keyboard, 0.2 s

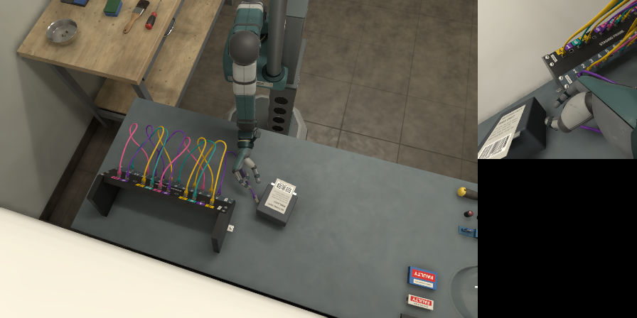R -9 1189 384, 53 35 -77, -83 1 -56, 13, tips 15 27 124, 15 66 126, 6 44 75. Base. Camera 2090, -5 93 38, 100 5 0

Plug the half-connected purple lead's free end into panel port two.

> d1 f18 s5
